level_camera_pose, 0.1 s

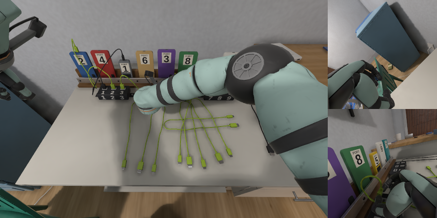R 52 383 446, 2 50 87, 100 -3 -1, 6, tips 16 26 91, 15 50 91, 5 38 53. L -324 220 204, 1 100 0, 100 -1 0, 15, tips 14 -20 90, 14 -59 92, 5 -37 62. Base. Head 0 33. Camera 433, 0 77 63, 100 0 0
R513596362502550587600497499006t500500500i500500500m500500500 L419555301501600500600499500015t500500500i500500500m500500500 B500500500 E500500

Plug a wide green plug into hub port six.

R513595362502554584600497499000t500505498i501495497 Li501499500
